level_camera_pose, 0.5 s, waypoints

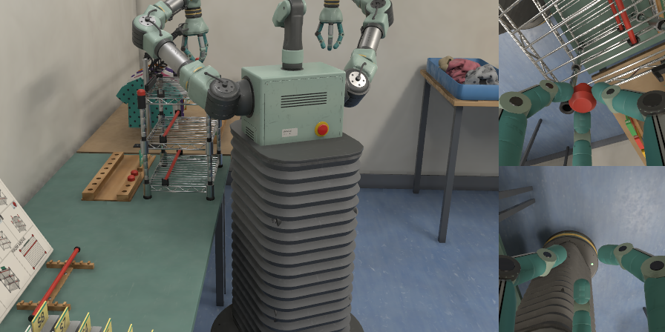R 318 397 2417, 0 100 0, 82 0 -58, 36, tips 0 -26 147, 22 13 147, -23 13 147. L -183 412 2210, 9 100 2, -99 9 5, 22, tips 0 20 146, 16 -9 146, -16 -9 146. Base. Camera 850, 0 35 94, 100 0 0
R579599854500600500582500442036t500500500i500500500m500500500 L454603802509600502401509505022t500500500i500500500m500500500 B500500500

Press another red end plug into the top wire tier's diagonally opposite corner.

R580599854500600500582500442036 L474603819509600502400508505006t500490496i487506494m513508493
